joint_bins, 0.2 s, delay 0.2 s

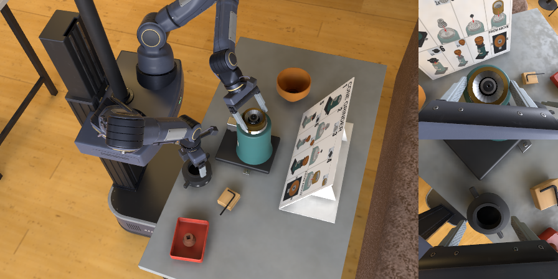R joints 24 35 33 135 110 -41 20, 312 -182 83, -1 0 -100, 75 -66 0, 94. L joints 11 52 61 109 87 -56 64, 494 -40 225, 50 -28 -82, -49 -87 0, 89. Torso joints 539. Base. Camera 714 -918 1503, -22 50 -84, 96 28 -9

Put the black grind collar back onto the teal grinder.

129 134 127 127 118 128 135 219 128 128 128 128 127 128 129 233 128 128 128 128
